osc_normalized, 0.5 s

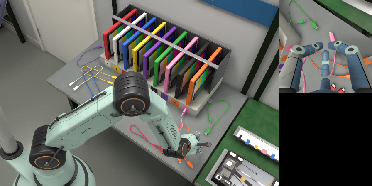R 445 -351 64, 67 -9 -74, -74 -7 -67, 13, tips 0 -14 147, 13 7 146, -13 8 147. Base. Camera -185 -526 1205, 48 38 -79, 61 -79 -1

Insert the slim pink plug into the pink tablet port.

[-0.048, 0.021, -0.011, 0.101, -0.131, -0.495, 0.81, 0.000, 0.000, 0.000, 0.000, 0.000, 0.000, 0.000, 0.000, 0.000, 0.000, 0.000, 0.000]
